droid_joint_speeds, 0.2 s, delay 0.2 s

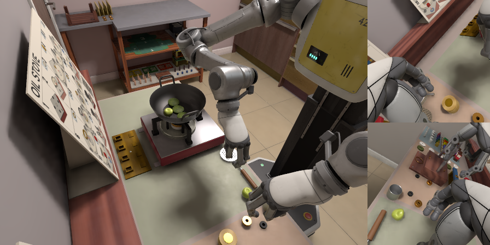R joints 53 37 -67 128 53 -63 17, 468 41 158, -1 -1 -100, 20 98 -1, 46, tips 13 19 134, 26 82 135, 7 82 135, -11 44 71. L joints 77 82 -107 140 22 -47 85, 511 234 203, 0 0 -100, -93 36 -1, 54, tips 13 -16 134, 25 -86 136, 7 -86 136, -11 -44 71. Torso joints 793. Base. Camera 799 350 699, -32 -64 -69, -90 44 1

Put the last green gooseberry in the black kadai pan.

[-0.22, -0.45, -0.24, -0.35, -0.55, -0.02, 0.20, 0.55, 0.000, 0.000, 0.000, 0.000, 0.000, 0.000, 0.000, 0.000, 0.000, 0.000, 0.000, 0.000, 0.00, 0.00, 0.00, 0.00, 0.00, 0.00, 0.00, 0.48, 0.000, 0.000, 0.000, 0.000, 0.000, 0.000, 0.000, 0.000, 0.000, 0.000, 0.000, 0.000, 0.001, 0.000, 0.000, 0.00]
